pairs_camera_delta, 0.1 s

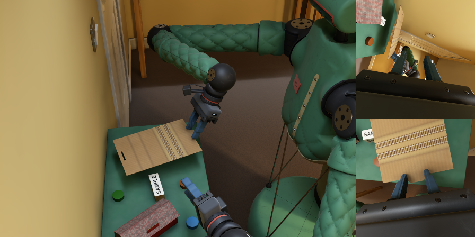R 48 40 1361, -41 79 45, -36 -59 72, 38. L 27 181 1076, -51 -55 66, -18 -69 -70, 40. Camera 1008, -3 -76 -65

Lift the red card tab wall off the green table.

R: position x=+22 y=-7 z=-54 rotation rx=+1.3 ry=-0.7 rz=-3.8 grip=-10 | L: position x=+0 y=+1 z=+0
